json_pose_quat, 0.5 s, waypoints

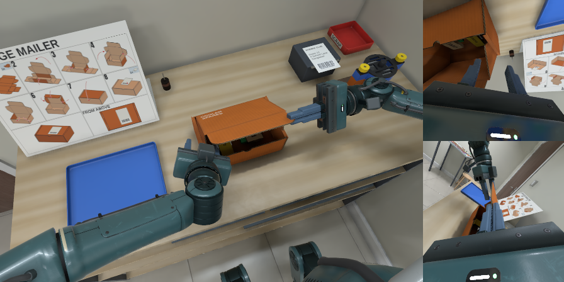R 447 -75 192, -2 100 0, 59 1 80, 2. L 466 145 145, 78 -14 -62, 38 88 27, 51. Base. Camera 196 174 678, 46 -10 -88, -29 -96 -5
{"right": {"position": [0.447, -0.075, 0.192], "rotation": [0.227, -0.215, -0.672, -0.671], "gripper": 0.002}, "left": {"position": [0.466, 0.145, 0.145], "rotation": [0.437, 0.237, 0.867, 0.038], "gripper": 0.051}, "base": [0.000, 0.000, 0.000]}

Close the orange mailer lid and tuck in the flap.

{"right": {"position": [0.447, -0.075, 0.191], "rotation": [0.226, -0.217, -0.674, -0.669], "gripper": 0.000}, "left": {"position": [0.493, 0.169, 0.177], "rotation": [0.264, 0.512, 0.814, 0.075], "gripper": 0.088}}
